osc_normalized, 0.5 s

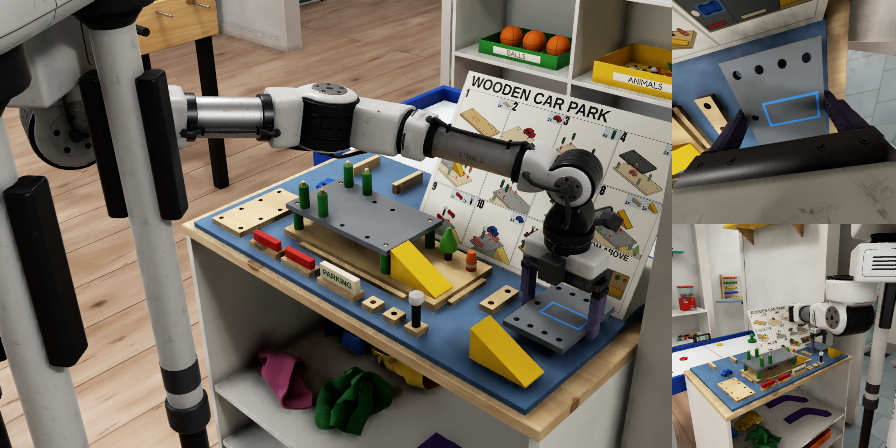R 350 -658 41, 0 0 -100, -59 -81 0, 99. Base. Camera -668 -538 757, 85 18 -49, 18 -98 -4

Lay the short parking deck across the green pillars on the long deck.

[0.083, 0.121, 0.317, 0.000, 0.000, 0.000, -0.63, 0.000, 0.000, 0.000]
